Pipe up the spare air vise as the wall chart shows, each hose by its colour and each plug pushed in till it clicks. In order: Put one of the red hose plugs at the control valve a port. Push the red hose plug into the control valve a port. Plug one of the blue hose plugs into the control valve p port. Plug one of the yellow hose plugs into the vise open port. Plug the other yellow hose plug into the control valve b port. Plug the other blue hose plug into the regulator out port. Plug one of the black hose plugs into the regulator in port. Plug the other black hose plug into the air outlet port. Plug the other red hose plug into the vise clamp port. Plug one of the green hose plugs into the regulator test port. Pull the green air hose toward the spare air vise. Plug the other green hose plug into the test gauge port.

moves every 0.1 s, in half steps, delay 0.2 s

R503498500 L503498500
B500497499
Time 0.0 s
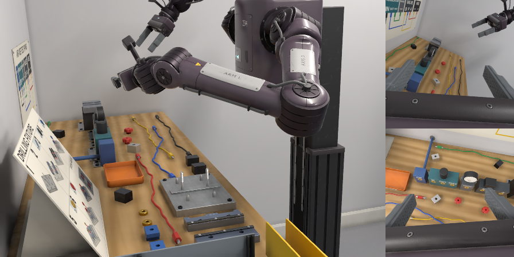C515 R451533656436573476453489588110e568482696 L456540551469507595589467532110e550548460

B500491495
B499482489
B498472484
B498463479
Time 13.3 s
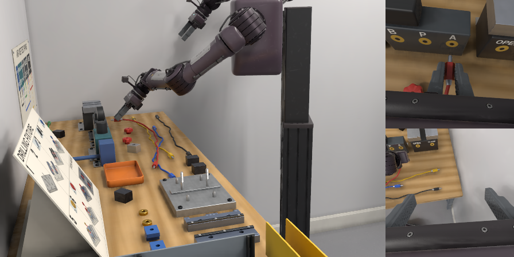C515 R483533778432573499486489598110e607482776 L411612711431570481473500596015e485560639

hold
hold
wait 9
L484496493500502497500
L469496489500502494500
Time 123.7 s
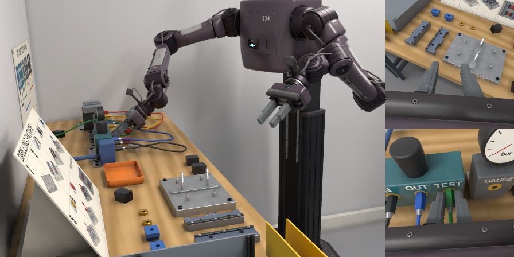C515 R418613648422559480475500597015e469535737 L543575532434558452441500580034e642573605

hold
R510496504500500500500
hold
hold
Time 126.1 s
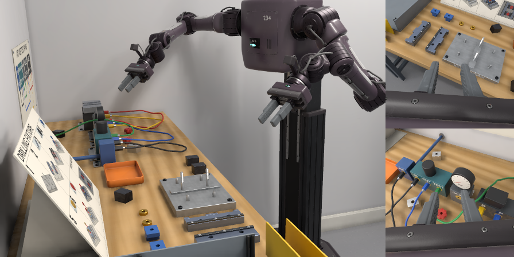C515 R426575675444558440427500569034e491517786 L544575533434558452441500580034e642573605

B502500500
B509499500
B519498501
B529498501
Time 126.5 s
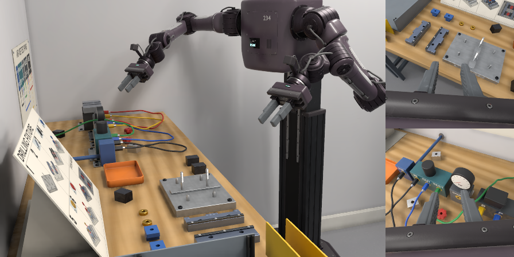C515 R426574675444558441427500569034e491517786 L544575533434558452441500581034e642573605

B538497501
B544496501
B548496502
B550496502
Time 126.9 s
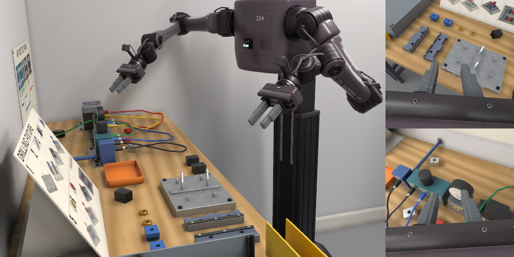C515 R416574668444558440427500569034e480517779 L534575527434558452441500580034e632573598

B550496501
B548497501
B544497501
B538497502
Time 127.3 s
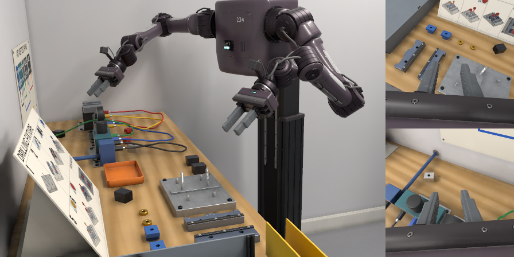C515 R397575656444558440427500568034e462517768 L516575515435558451440500580034e614573587

B530497501
B521498501
B511499500
hold
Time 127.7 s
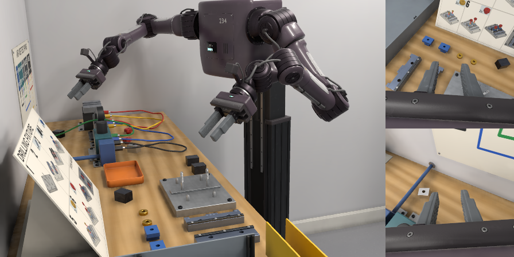C515 R383575646445558440427500568034e447517759 L502575505435558451440500580034e600573579

hold
hold
hold
hold
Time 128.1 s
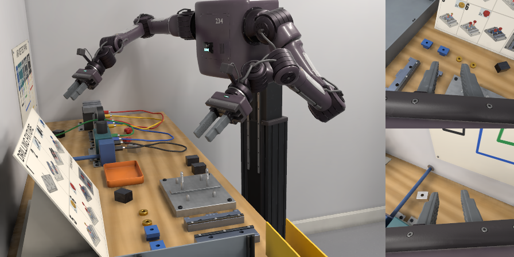C515 R381574645445558440427500568034e445517757 L500575504435558451440500580034e598573577

hold
hold
hold
R488510527500500500484
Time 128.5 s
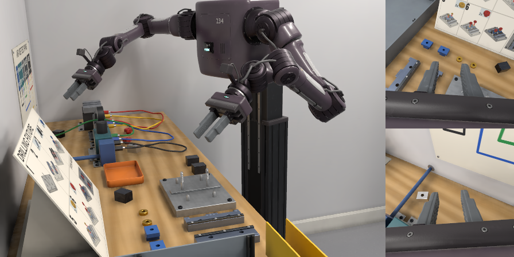C515 R381575644445558440427500568034e444517757 L500575504435558451440500580034e597573577

R468524553
R454536573
R450540580
R450540580500504500500
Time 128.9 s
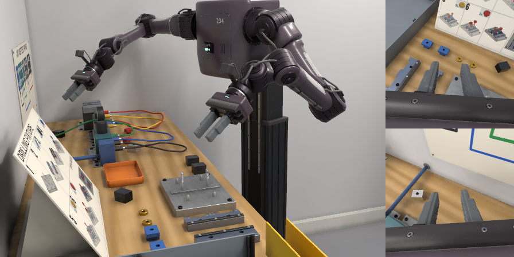C515 R378577650445558440427500568034e447517759 L500575504435558451440500580034e597573577

R453536571500512500500
R461530557503522497500
R472522543504532496500
R479516533504536496500
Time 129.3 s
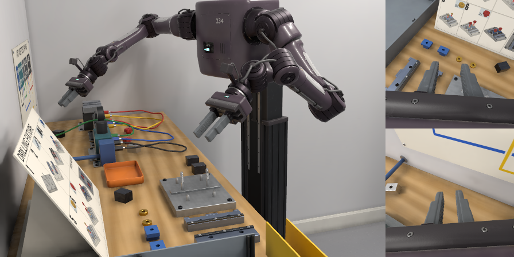C515 R366586667443558442429501571018e450517762 L500575504435558451440500580034e597573577

R481516531506538494500
R481516531504538493500
R482514530503538494500
R482514530503538494500
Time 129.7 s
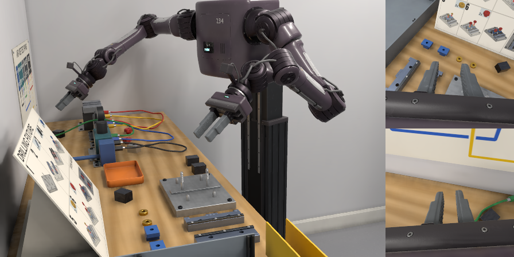C515 R360591675433562460450500586018e448518760 L500575504435558451440500580034e597573577

R483514529503536494500
R485514527503536494500
R485514527501536493500
R485514527501538493500e463502461
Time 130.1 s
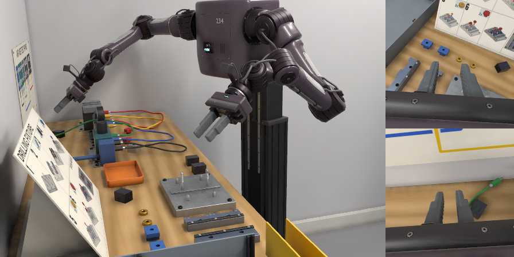C515 R356594681427566481476501597018e443519756 L500575504435558451440500580034e597573577

R486514528501538493500e464500454
R485512527501538493500
R486516526500536492500
R488516524498536493500
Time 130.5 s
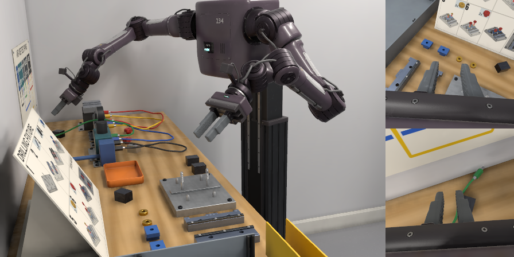C515 R352598687429570502504500600018e437519748 L500575504435558451440500580034e597573577

R488518524498538493500
R485518524498538493500
R483518523497536494500
R483522523497536494500
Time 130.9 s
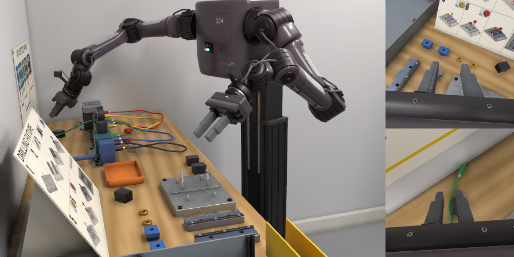C515 R348602693436574521531500595018e430521738 L500575504435558451440500580034e597573577

R480524520497536494500
R478526514497530494500
R479526510499522496500
R486516506499512499500
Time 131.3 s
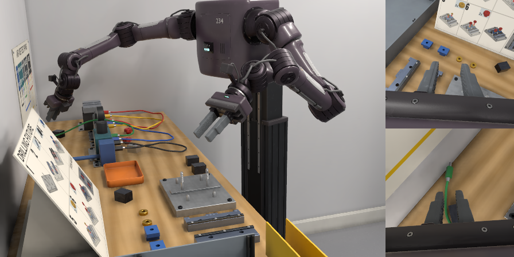C515 R344607697448578535556500583018e425525726 L500575504435558451440500580034e597573577

R497504503
hold
hold
R487524504501504501500
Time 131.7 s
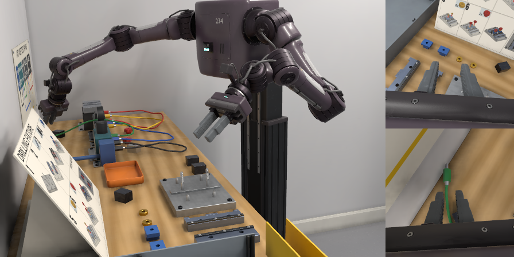C515 R340611698453579540565500576018e423527719 L500575504435558451440500580034e597573577

R473552507501506501500
R473560510500504500500
R479546510
R492524509
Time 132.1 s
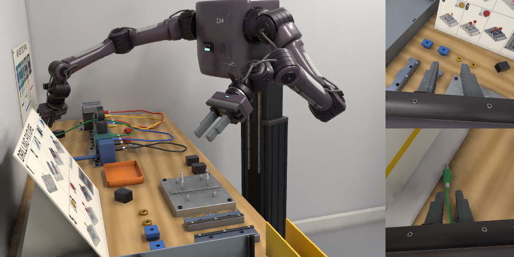C515 R338617699454579541567500575018e423531714 L500575504435558451440500580034e597573577

hold
hold
R503498500500500500482
hold
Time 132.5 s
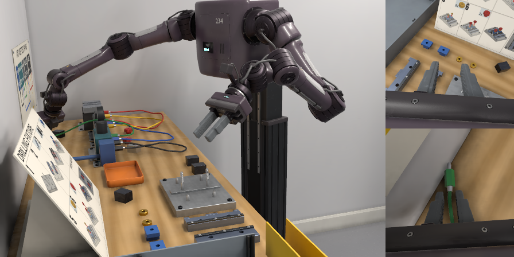C515 R334623701454579541567500574018e423534709 L500575504435558451440500580034e597573577

hold
hold
hold
hold
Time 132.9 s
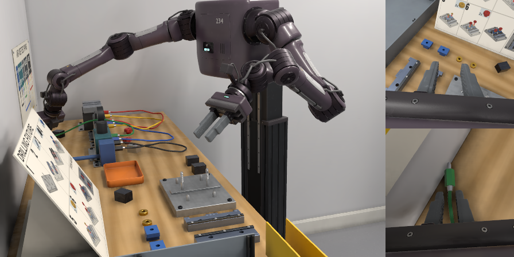C515 R334623701454579542567500574016e423535709 L500575504435558451440500580034e597573577

hold
hold
hold
hold
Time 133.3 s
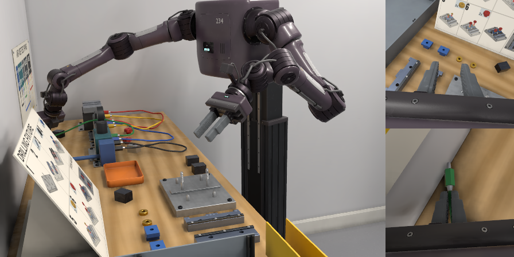C515 R335623701454579542567500574005e423535709 L500575504435558451440500580034e597573577

R503498500
hold
hold
R503498500
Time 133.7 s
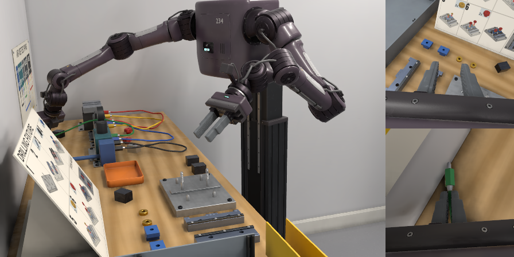C515 R334623701454579542567500574005e423535709 L500575504435558451440500580034e597573577

hold
R504496501
R504472504
R507442507500498500500
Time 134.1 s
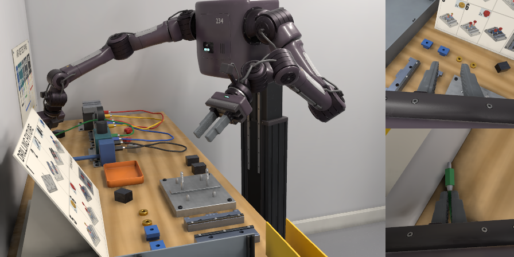C515 R334623700454579542567500574005e423535708 L500575504435558451440500580034e597573577

R517422520500494500500
R529416534500490500500
R542446555500486500500
R550486566500484500500
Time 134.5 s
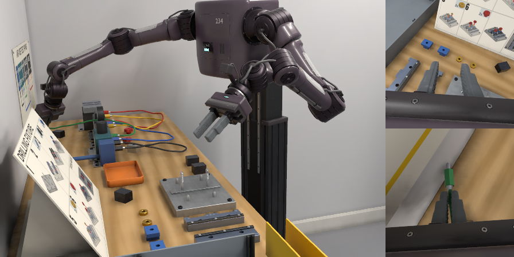C515 R336613702453579540565500576005e423529717 L500575504435558451440500580034e597573577

R543532556500484500500e532492567
R532564536500486500500e519502535
R517568520500492500500
R509554508
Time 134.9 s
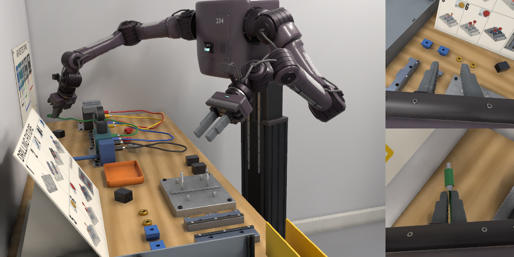C515 R345609714449578535556500583005e430523738 L500575504435558451440500580034e597573577

R504530501
hold
L504498501
hold
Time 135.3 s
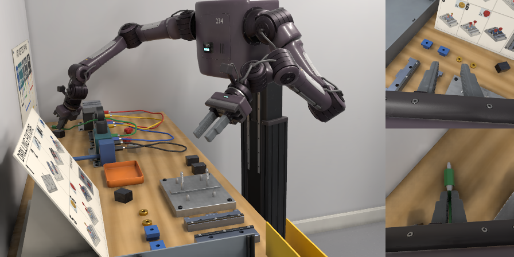C515 R347621717448579533553500585005e431526738 L500575504435558451440500580034e597573577

hold
hold
R504498501500498500523
hold
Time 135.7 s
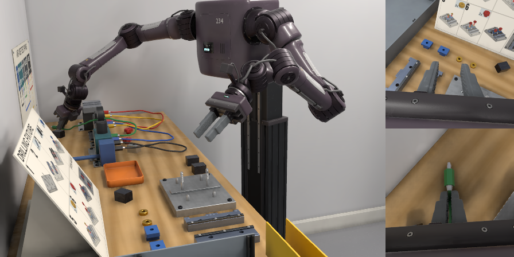C515 R347621717448578533554500584005e431526738 L500575504435558451440500580034e597573577

hold
hold
hold
hold
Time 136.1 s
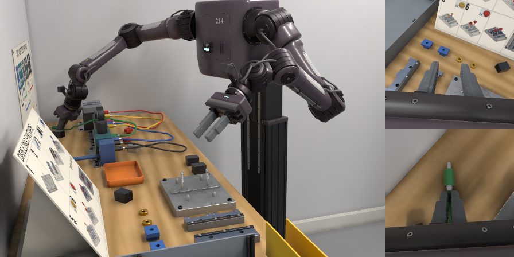C515 R347621717448579533553500585006e431526738 L500575504435558451440500580034e597573577

hold
hold
R506490503
R513474504
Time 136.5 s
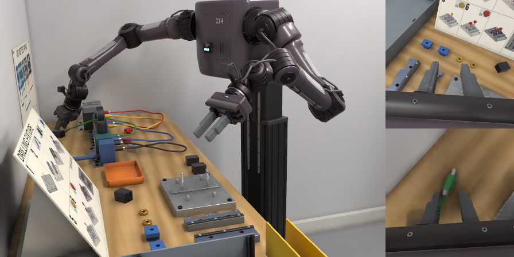C515 R347621717448579533553500585028e431526738 L500575504435558451440500580034e597573577

R513460507501500504506
R506458506504504510500
R494464503509506514500
R486474503510506513500
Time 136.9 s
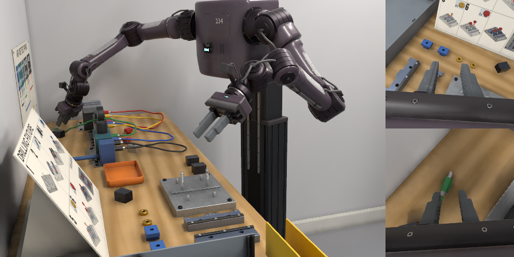C515 R349616718446577535554500584028e432524741 L500575504435558451440500580034e597573577

R485482504509504511500
R492490503
hold
hold
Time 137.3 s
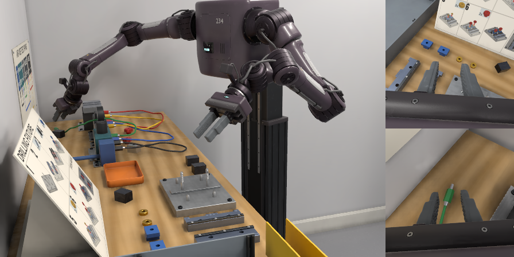C515 R346611719441570541557499582034e431524740 L500575504435558451440500580034e597573577

hold
hold
hold
R497506494500512500503
R493516493499522501500
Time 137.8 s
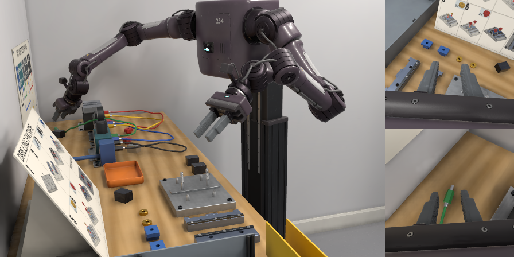C515 R346611719441570541557500582034e431524740 L500575504435558451440500580034e597573577

R489532497499522501500
R489544509500518500500
R492546511500510500500
R493538510
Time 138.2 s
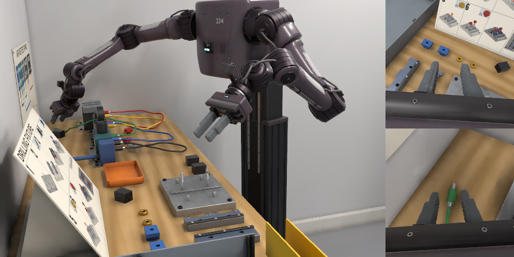C515 R344615718446569548567500575037e428528732 L500575504435558451440500580034e597573577

R497520506
R501504501500500500500
hold
R503498500500500500463
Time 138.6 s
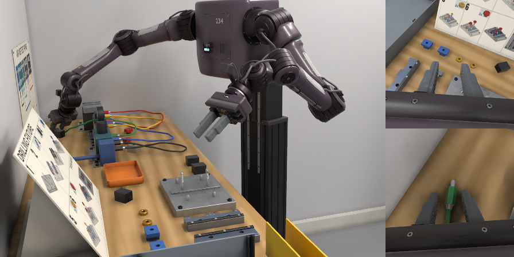C515 R342623720449570550570500572037e426532726 L500575504435558451440500580034e597573577

R501498501
hold
hold
hold
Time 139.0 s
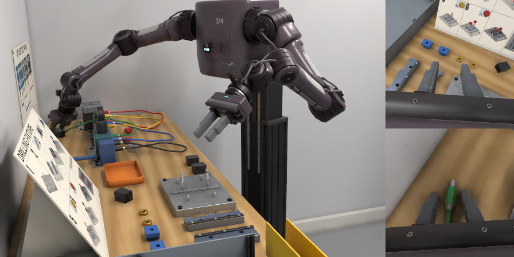C515 R342623720449570550570500571037e426532726 L500575504435558451440500580034e597573577

hold
hold
hold
R508468500
R513438498
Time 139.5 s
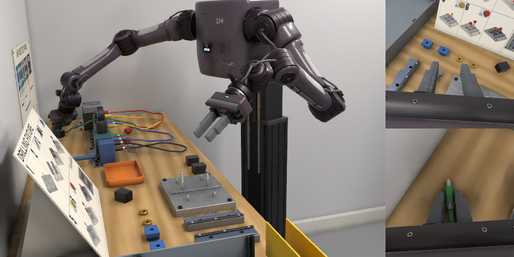C515 R342623720449570550570500571015e426532726 L500575504435558451440500580034e597573577

R520418494500498500500
R527408490500494500500
R532406481500484500500e519460544
R536410471500476500500
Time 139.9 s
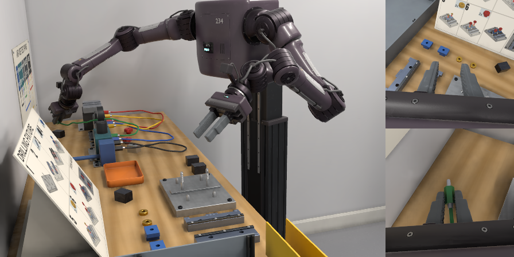C515 R344613719448570550569500572015e428527732 L500575504435558451440500580034e597573577

R542416463500470500500
R545420457500468500500
R549426450500468500500
R553434445500468500500
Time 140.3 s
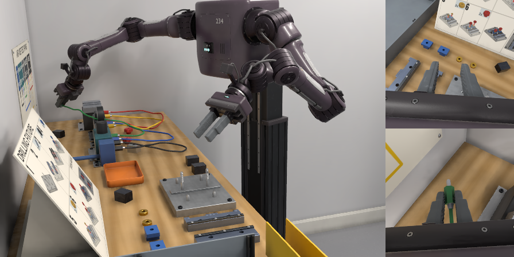C515 R351593713440570540556501583015e433520744 L500575504435558451440500580034e597573577

R552444447501472499500
R546454453501478499500
R528474471500488500500
R511490491
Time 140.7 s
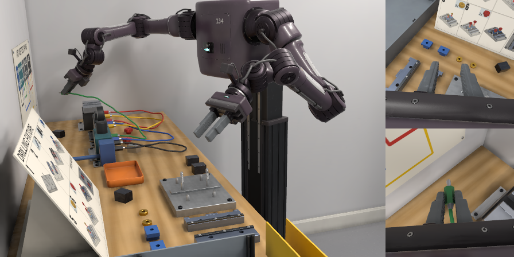C515 R362579702433569525535500593015e439517751 L500575504435558451440500580034e597573577

hold
hold
R501500501
hold
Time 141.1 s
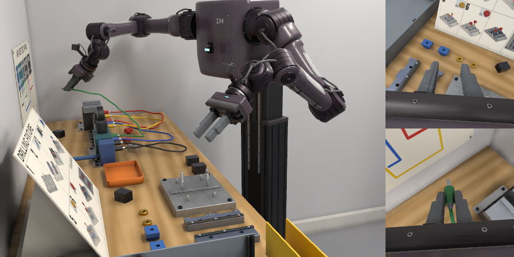C515 R366575698431569522530500595015e439516751 L500575504435558451440500580034e597573577

B500501499
B500506496
B501516489
B502527481
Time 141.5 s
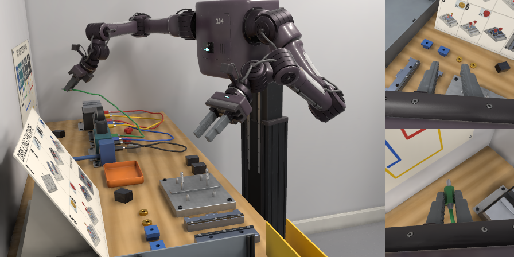C515 R366575698431569522531500595015e439516751 L500575504435558451440500580034e597573577

B502537475
B503546470
B504553464
B504558460
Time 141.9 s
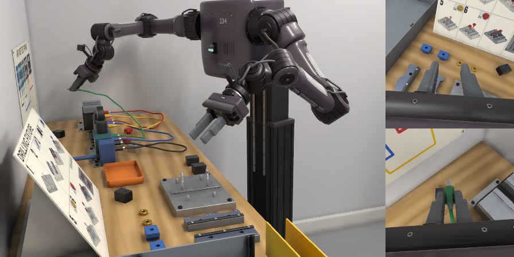C515 R373576699433570525535500594015e449516748 L497575498432558454444500583034e598573565

B505561458
B505562456
B505562457
B505560459
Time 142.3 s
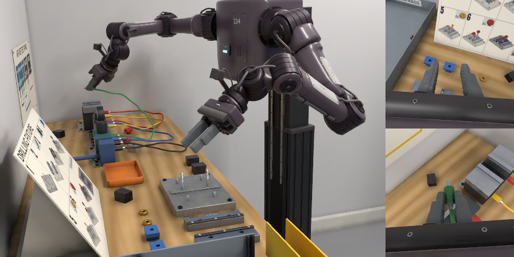C515 R391575697436569533546500589015e473516737 L491575483427558463454500589034e599573538

B505556461
B504549465
B503542471
B502533477
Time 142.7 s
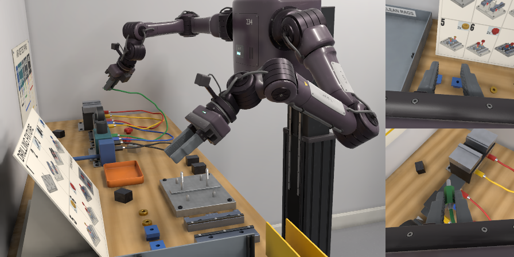C515 R410575693441569541557500582015e496516723 L481575468423558472466500594034e595573509

B501524483
B500513491
hold
hold
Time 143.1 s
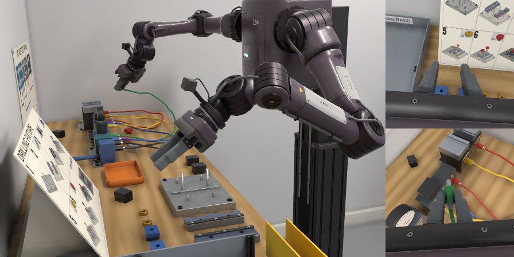C515 R421575690444569546563500578015e508516713 L475575460421558478473499596034e592573493

hold
hold
hold
hold
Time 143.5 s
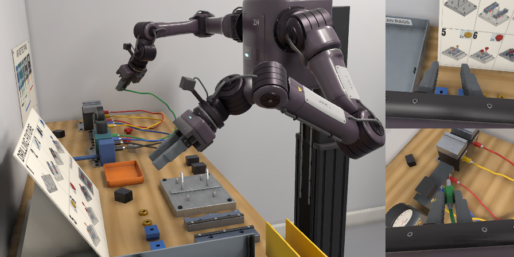C515 R421576691444570545564500577015e509516713 L474575461421558478474500596034e592573492

hold
hold
hold
R498516493500488500500
